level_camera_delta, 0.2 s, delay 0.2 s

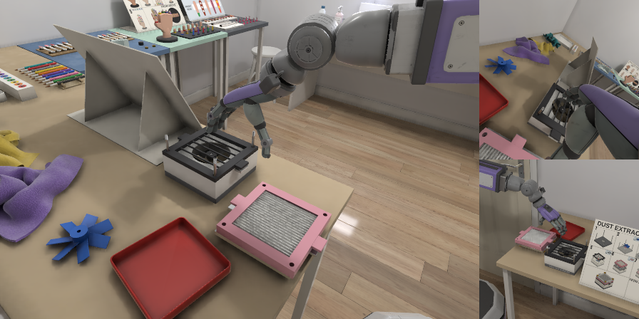R 7 307 489, -5 99 -10, -80 3 61, 93, tips 15 -21 116, 21 114 113, 4 115 117, -13 115 113, -28 111 91. Base. Camera 1216, 3 58 81, 100 -5 0

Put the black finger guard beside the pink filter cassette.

R489500509501407502500t500500500i500500500r500501500l500499500 B500500500
